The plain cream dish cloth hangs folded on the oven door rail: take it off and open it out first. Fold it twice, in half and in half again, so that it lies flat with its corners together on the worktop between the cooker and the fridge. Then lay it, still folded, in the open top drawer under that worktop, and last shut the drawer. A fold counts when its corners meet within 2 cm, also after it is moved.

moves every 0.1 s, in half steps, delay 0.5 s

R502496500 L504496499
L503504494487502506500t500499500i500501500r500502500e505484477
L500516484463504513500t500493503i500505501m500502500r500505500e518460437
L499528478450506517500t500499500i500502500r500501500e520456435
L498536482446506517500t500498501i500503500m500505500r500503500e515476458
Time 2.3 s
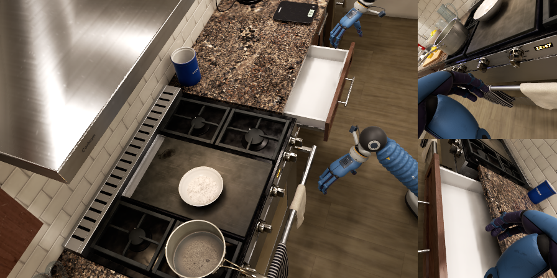C552 R616825619500600500407500464116t515473639i523611642m506611642r489611637e749761680 L569829433500600500593500536116t515527639i523389642m506389642r489389637e680847394

L495536489445508515500t500498501i500503500m500505500r500504500
L495536493445512513500t500492502i500501500m500501500r500505500
L497532494445512513500t500484504i500505501m500501500
L499532496445512511500t499500500i500501500m500502500
L500534500445514509500t500502499i500503500m500505500r500504500e507492489
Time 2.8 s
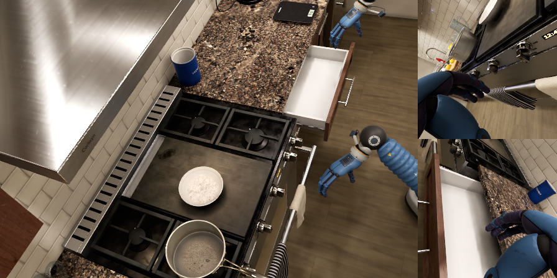C552 R616825619500600500407500464116t515473639i523611642m506611642r489611637e749761680 L568834429491596472593518530116t515523640i523392643m506391642r489391637e684841383

L500536502446516507500t500503498i500502499m500505500r500504500e505492489
R504496498 L501538506446516507500i500503499m500505500r500505500e503496494
L501544508446514505500t500497499i500504499m500505500r500504500e502500498
L501542510444514505500t500497502i500505500m500505500r500505500e498496502
L502548512444514503500t500496502i500502500m500501500e498498502
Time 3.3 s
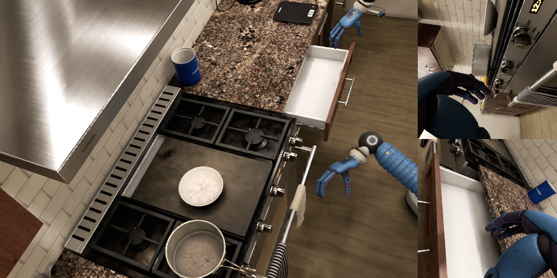C552 R616825619500600500407500464116t515473639i523611642m506611642r489611637e749761680 L565843425475567430592539505104t515515643i523397643m506396642r490396637e687840377

L502552512446516501500t500488501i500508501m500504500r500504500e497500504
L502554512446514501500t500499500i500502500m500502500r500501500e495502509
L500558512444514501500t500500499i500504500m500505500r500504500e492500513
L500562514443514499500t500501498i500504500m500505500r500504500
L500564512445514499500i500505500m500505500r500505500
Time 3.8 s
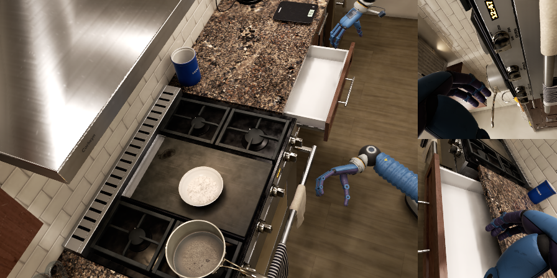C552 R616825619500600500407500464116t515473639i523611642m506611642r489611637e749761680 L564852426461522411588538471095t515514643i523403642m506404642r490404637e688838374

L497568510445512499500i500505500m500504500e490508519
L497572508443512497500t500495499i500505500m500505500r500504500e487506524
L499572508443512497500t500496501e489508524
L501574506445512497500t500495501i500504500m500505500r500505500e500530514
L499576504445512497500t500495501i500503500e509550509
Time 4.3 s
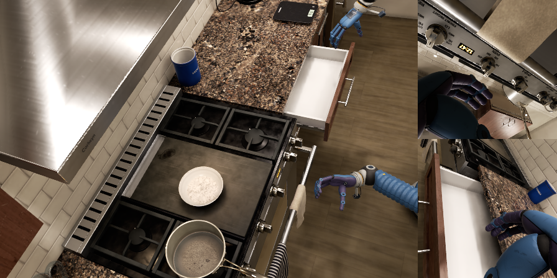C552 R616825619500600500407500464116t515473639i523611642m506611642r489611637e749761680 L563866431449475417582515445086t515511644i523410642m506410642r490410637e687837375

L500580502445512497500i500505500m500504500r500505500e513554506
L500578498445512497500t500496501r500503500e517552504
L502560498459510497500i500502500m500501500e511538505
L502526498482506498500t500487502i500506499m500504499
L502500500496502499500t500498500i501500500m500501500
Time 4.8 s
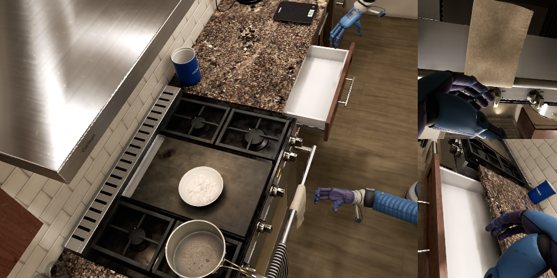C552 R616825619500600500407500464116t515473639i523611642m506611642r489611637e749761680 L562883434441442444576485437074t515504642i523416642m506416642r490415637e686840379

L502494500t500495501i500503500m500502500
Lt500502499i500499500r500502500
L502518498486502500500
L503554494464508499500i500500501r500501500e509534507
L505580489447512499500t500498500i500502500m500503500r500503500e513542506
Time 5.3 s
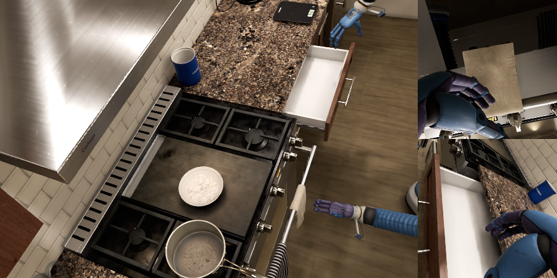C552 R616825619500600500407500464116t515473639i523611642m506611642r489611637e749761680 L561900436436427476570458441056t515493644i523423642m506421642r490419637e689850379

L504586485443514497500t500494501i500503500m500502500r500506500e515542504
L506582483443514497500t500499500r500501500e518542502
L507584477443514497500t500499500i500503500m500503500r500502500e518540502
L495582489460504499500t500492501i500504499r500502500e518566528
L473576508484490504500t500482502i499509498m500505499e514604575
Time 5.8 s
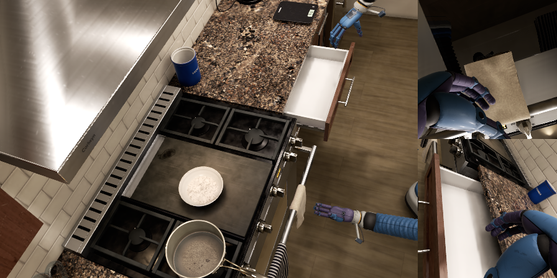C552 R616825619500600500407500464116t515473639i523611642m506611642r489611637e749761680 L561908437435425492567448447056t515493644i523423642m506422642r490421637e690853380

L458558521501484506500t499500500i500500501m501500500e502598607
L453534524502484504500t500508498i500497501m500500501
R504494499 L451510524502488502500t500511498m500499501
L449498527504490499500
R504496499 L462492521504492499500t500502500
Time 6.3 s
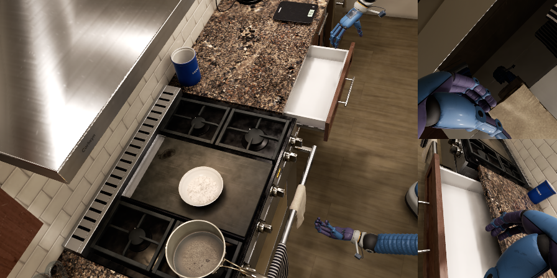C552 R617825619500600500407500464116t515473639i523611642m506611642r489611637e749761680 L560931436435430530563428471043t515486645i523429641m506427642r490426638e694865381

R502496498 L483492510
hold
L502494500
hold
hold
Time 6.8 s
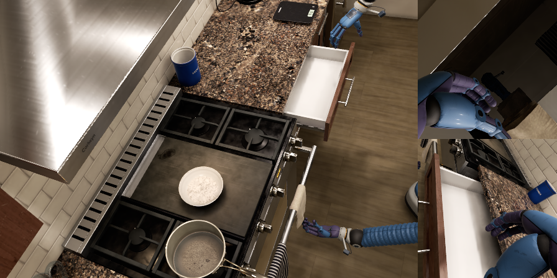C552 R617825619500600500407500464116t515473639i523611642m506611642r489611637e749761680 L547939441434428523568430477046t515489644i523427642m506427642r490427638e692881407

hold
L504492498
R502496498
L504492498
R504496499
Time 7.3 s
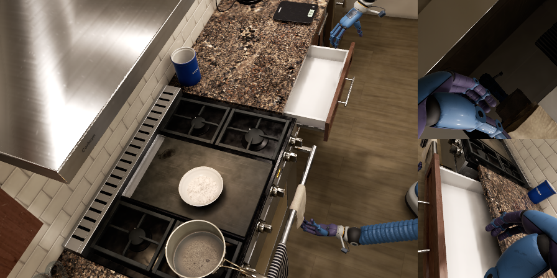C552 R617825619500600500407500464116t515473639i523611642m506611642r489611637e749761680 L546939442434428522568431477048t515490644i523427642m506427642r490427638e691882411

hold
hold
L497476504
L489450511
L487436512
L493442511
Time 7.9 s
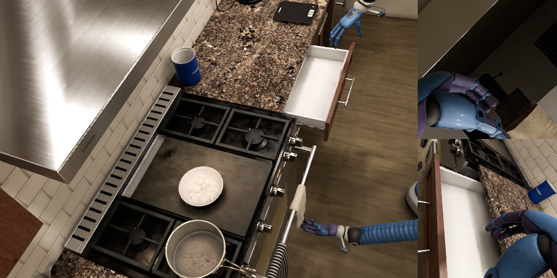C552 R616825619500600500407500464116t515473639i523611642m506611642r489611637e749761680 L546938442434428521568431478048t515490644i523427642m506427642r490427638e691881410

L497452504
L498458502
L498468500
L494474503
L497484504
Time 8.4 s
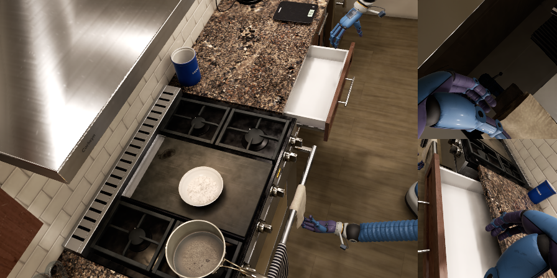C552 R616825619500600500407500464116t515473639i523611642m506611642r489611637e749761680 L544932443434428521568431478048t515490644i523427642m506427642r490427638e690877404

L500492502
hold
hold
hold
Lt500497500i500503500m500504500r500503500
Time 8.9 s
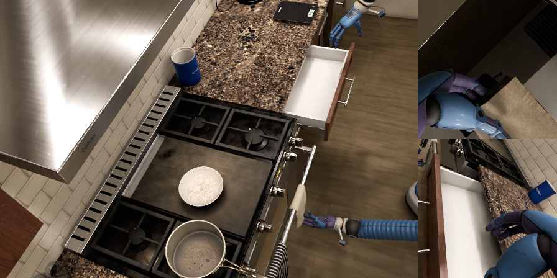C552 R617825619500600500407500464116t515473639i523611642m506611642r489611637e749761680 L542921445434428521568430478048t515490644i523427642m506427642r490427638e689872398

Lt500495500i500505500m500505500r500505500
Lt500495500m500505500r500505500
Lt500495500i500505500m500505500r500505500
Lt500495500i500505500m500505500r500505500
Lt500495500i500505500m500505500r500505500
Lt500495500i500505500m500505500r500505500
Lt500495500i500505500m500505500r500505500
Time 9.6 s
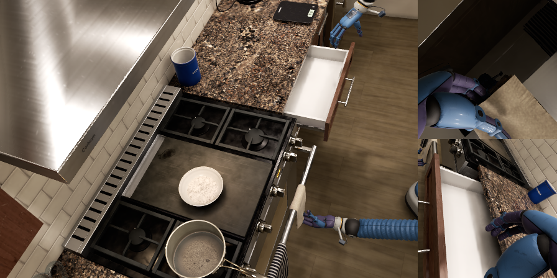C552 R616825619500600500407500464116t515473639i523611642m506611642r489611637e749761680 L542921445434428521568431478042t515487644i523430642m506431642r490430637e689871398

Lt500495500i500505500m500506500r500505500
Lt500495500i500505500m500506500r500505500
Lt500495500i500505500m500506500r500505500
Lt500496500i500505500m500506500r500505500
Lt500496500i500505500m500506500r500505500
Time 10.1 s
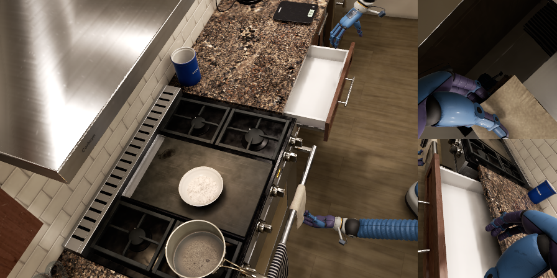C552 R616825619500600500407500464116t515473639i523611642m506611642r489611637e749761680 L542921445434428521568431478025t515479644i523438642m506439642r490438638e689871398

Lt500496499i500505500m500506499r500505500
Li500505500m500506499r500505500
Lt500496499i500505500m500505500r500505500
Lt500495499i500505500m500504500r500505500
Li500506500m500504500r500505500
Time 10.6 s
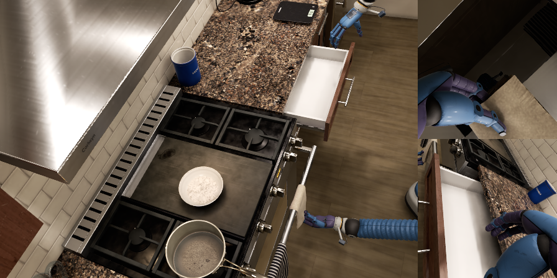C552 R616825619500600500407500464116t515473639i523611642m506611642r489611637e749761680 L542921445434428521568431478009t515471644i523446642m506448643r490446638e689871398

Lt499500500i500505499m500501499r500504500
Lt500490499i498507496m500505497
Lt501478497i496511494m500508496
Lt502469495i495515492m499510495
hold
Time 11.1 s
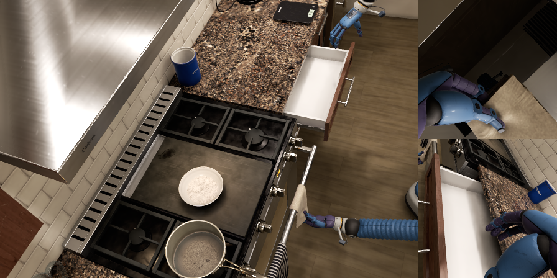C552 R616825619500600500407500464116t515473639i523611642m506611642r489611637e749761680 L542921445434428521568431478000t516466644i523453643m506455643r490454638e689871398

hold
hold
Li496515492
hold
hold
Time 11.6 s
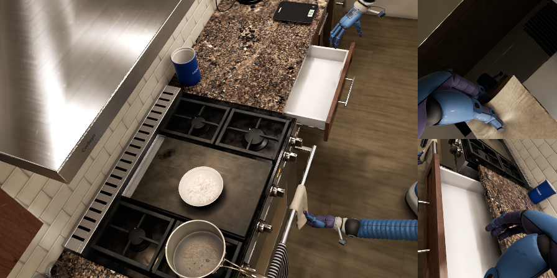C552 R616825619500600500407500464116t515473639i523611642m506611642r489611637e749761680 L542921445434428521568431478000t515465644i523454643m507455643r490458638e689871398

L530470486498512496500e505462443
L557446471495524491500
L567432457495528489500
R504494498 L564432466495530489500
L556420465490524485500
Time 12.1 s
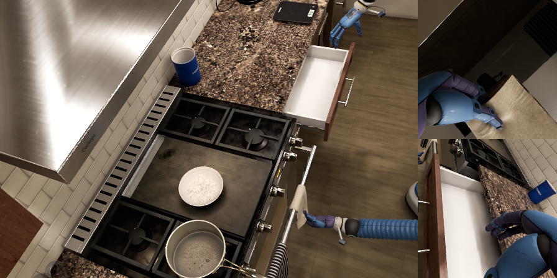C552 R616825619500600500407500464116t515473639i523611642m506611642r489611637e749761680 L542921445434428521568431478000t514463644i523454643m505455643r490458638e689871398

R500498500 L546408464486516482500e527382410
L538396465485512478500e530372420
L532386468483508478500e530370434
R504496499 L529384476483506478500e530370448
L527386489483506476500
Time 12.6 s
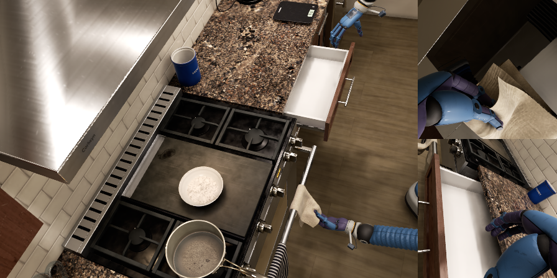C552 R617825619500600500407500464116t515473639i523611642m506611642r489611637e749761680 L555909439434434536557425468000t515463644i523454643m505455643r490458638e694853373

L523388507485504478500e519384477
L521388523485502480500e508378497
L519396536488502481500e496368519
Re494500501 L517400542488502483500e489360538
L518402546488500483500e487350558
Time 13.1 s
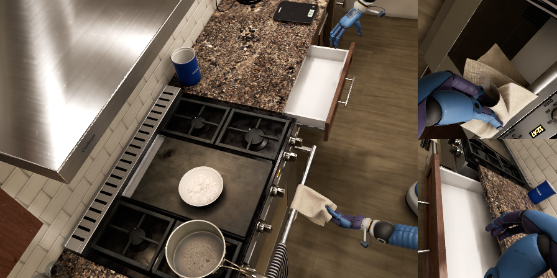C552 R616825619500600500407500464116t515473639i523611642m506611642r489611637e749761680 L564884432426454550538411475000t515463644i523454643m505455643r490458638e703820352

L518402546488500481500e495346569
L516394546488500481500e502352576
L518394544488498481500
L517398542488498483500
L515404538490498487500
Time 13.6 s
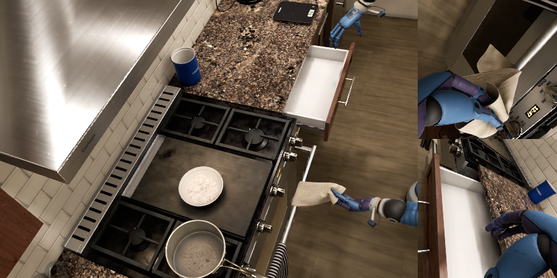C552 R616825619500600500407500464116t515473639i523611642m506611642r489611637e749761680 L568857438421475556520403486000t515463644i523454643m505455643r490458638e706784352

L515408536495496491500
L515408536495496491500
R502494498 L515406536495496491500
L515406536495496491500
L515406536495496491500
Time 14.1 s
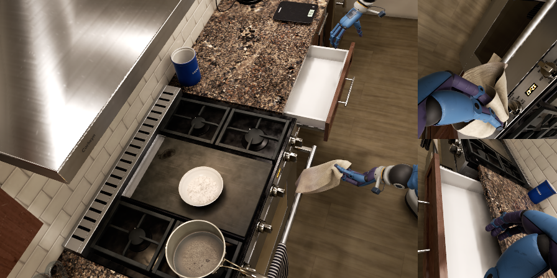C552 R617825619500600500407500464116t515473639i523611642m506611642r489611637e749760680 L573832451418495556504400498000t515463644i523454643m505456643r490458638e708744372

L515406538495498491500
L515406536495498491500e520466530
L514408534495496493500e517476522
L514408534495496493500e510486513
L515408536495496491500e503492510
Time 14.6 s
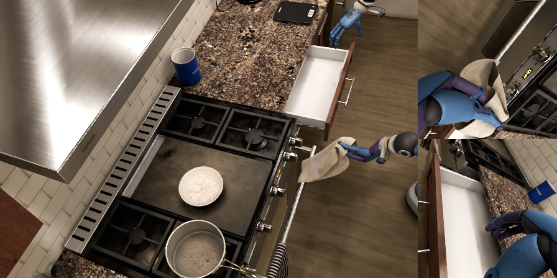C552 R616825619500600500407500464116t515473639i523611642m506611642r489611637e749760680 L576809461415506553495400503000t515463644i523454643m505456643r490458638e717724385

L511428527495498493500e497498506
L507468511e493504505
Le492506503
hold
hold
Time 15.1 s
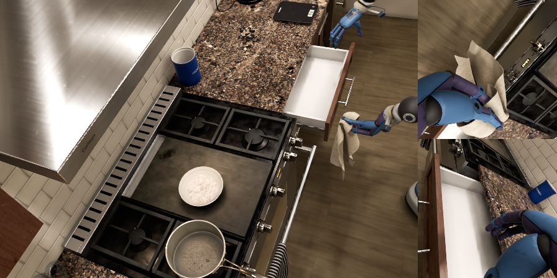C552 R616825619500600500407500464116t515473639i523611642m506611642r489611637e749761680 L579785471415516550486401508000t515463644i523454642m505456643r490458638e724714392

R504492499 L506492499
R504484499e495502507 L506480499500500502500e489500495
R504470499500500502500e495494511 L506466499e488494487
R504456499e493482511 L506454499e486486486
R504448499e491476511 L506448499e484484486
